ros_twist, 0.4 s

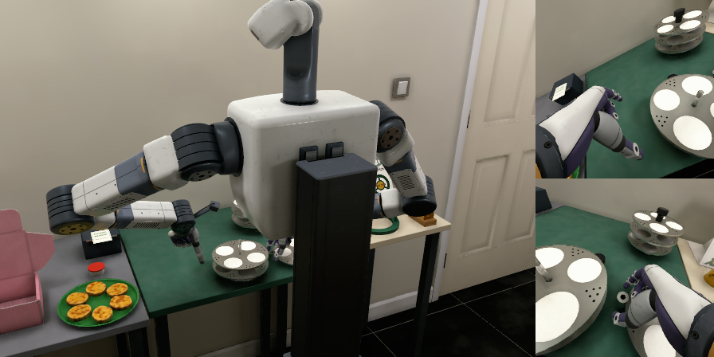R 454 -132 31, 4 42 -91, 100 -9 0, 34, tips 15 13 125, 15 81 126, 6 43 74, -10 40 65, -21 39 59. L 451 133 106, 0 -26 -97, -100 0 0, 72, tips 15 12 123, 15 -105 123, 6 -44 74, -10 -40 66, -22 -39 59. Base. Camera -887 499 937, 84 -38 -39, -41 -91 1

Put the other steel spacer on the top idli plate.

right_twist: {linear: {x: 0.000, y: -0.001, z: 0.000}, angular: {x: 0.00, y: 0.00, z: 0.00}}
right_gripper: {position: 0.025}
right_thumb: {thumb_x: 0.000, thumb_y: 0.008, thumb_z: -0.003}
right_index: {index_x: 0.000, index_y: -0.009, index_z: -0.002}
right_middle: {middle_x: 0.000, middle_y: 0.000, middle_z: 0.000}
right_ring: {ring_x: 0.000, ring_y: 0.000, ring_z: -0.001}
right_little: {little_x: 0.000, little_y: 0.000, little_z: -0.001}
left_twist: {linear: {x: 0.000, y: 0.000, z: 0.000}, angular: {x: 0.00, y: 0.00, z: 0.00}}
left_gripper: {position: 0.072}
left_thumb: {thumb_x: 0.000, thumb_y: 0.000, thumb_z: 0.000}
left_index: {index_x: 0.000, index_y: 0.000, index_z: 0.000}
left_middle: {middle_x: 0.000, middle_y: 0.000, middle_z: 0.000}
left_ring: {ring_x: 0.000, ring_y: 0.000, ring_z: 0.000}
left_little: {little_x: 0.000, little_y: 0.000, little_z: 0.000}
cmd_vel: {linear: {x: 0.000, y: 0.000}, angular: {z: 0.000}}
